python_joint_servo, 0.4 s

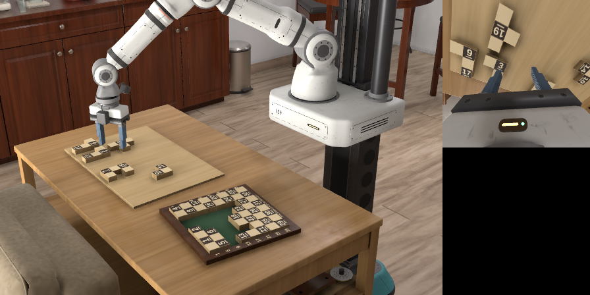R joints 24 55 77 0 48 127, 655 -259 64, 0 1 -100, -49 87 1, 64. Torso joints 562. Base. Camera 1389 1277 835, -54 -72 -43, -80 60 -2
arm.servo_j([0.412, 0.968, 1.339, 0.006, 0.840, 2.213])
arm.gripper.move(0.064)
torso.move(0.562)
base.move(0.000, 0.000, 0.000)

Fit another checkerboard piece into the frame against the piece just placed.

arm.servo_j([0.543, 1.130, 1.019, 0.004, 0.996, 2.530])
